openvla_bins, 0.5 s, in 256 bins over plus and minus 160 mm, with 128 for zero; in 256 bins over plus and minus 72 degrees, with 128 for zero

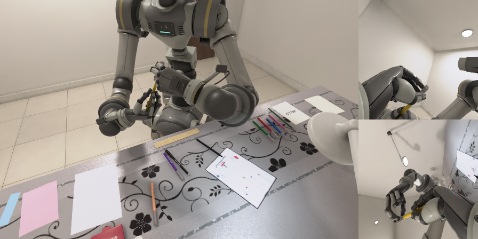R -81 -77 552, 42 -85 -32, 87 48 -13, 1, tips 12 31 105, 20 43 105, 5 47 105, -9 35 51, -18 34 46. L -48 -141 520, -40 -44 81, 83 20 52, 7, tips 13 -31 105, 20 -51 105, 5 -49 105, -8 -35 51, -18 -34 47. Camera 605, -2 -74 -67

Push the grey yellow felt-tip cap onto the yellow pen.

128 128 128 128 128 128 0 128 128 128 128 128 128 128 128 128 128 128 128 128 128 128 126 132 130 128 128 128 0 128 129 128 128 128 128 127 127 128 128 128 128 128 128 128
